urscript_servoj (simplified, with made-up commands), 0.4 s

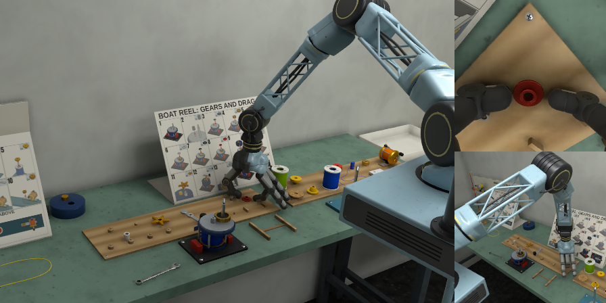R joints 25 68 26 90 134 -34 -10, 764 -89 3, 0 0 -100, -81 -59 0, 36, tips 0 -31 158, 30 125 157, 0 28 160, -30 125 157. Torso joints 725. Base. Camera -475 1153 926, 68 -62 -40, -65 -75 7
servoj([0.4390, 1.1857, 0.4470, 1.5650, 2.3399, -0.5857, -0.1828])
rq_move(195)
set_thumb([0.000, -0.031, 0.158])
set_index([0.030, 0.125, 0.157])
set_middle([0.000, 0.028, 0.160])
set_ring([-0.030, 0.125, 0.157])
set_torso([0.725])
set_base([0.000, 0.000, 0.0000])

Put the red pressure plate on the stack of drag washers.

servoj([0.4372, 1.1893, 0.4454, 1.5620, 2.3383, -0.5847, -0.1824])
rq_move(209)
set_thumb([0.000, -0.027, 0.158])
set_middle([0.000, 0.023, 0.160])
set_base([0.000, 0.000, 0.0001])
